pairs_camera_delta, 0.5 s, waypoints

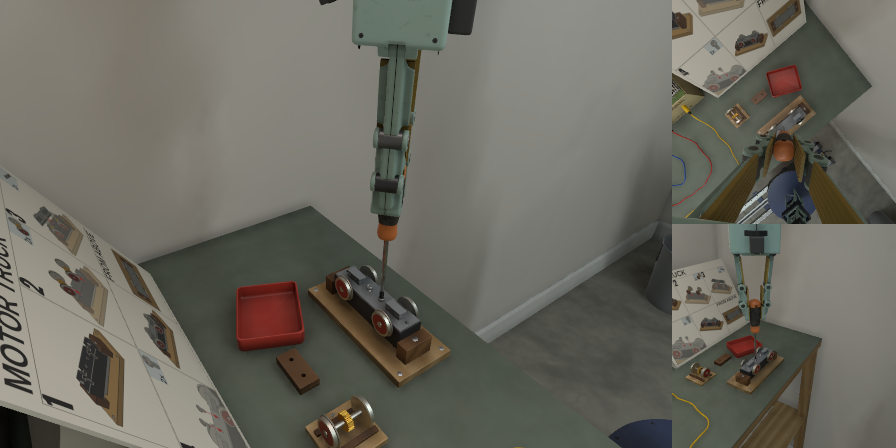R 62 -44 531, -2 83 55, 23 -53 81, 31. Camera 477, 0 -84 -54

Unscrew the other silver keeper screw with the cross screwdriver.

position x=+0 y=-2 z=-1 rotation rx=-0.2 ry=+31.1 rz=+20.3 grip=-9
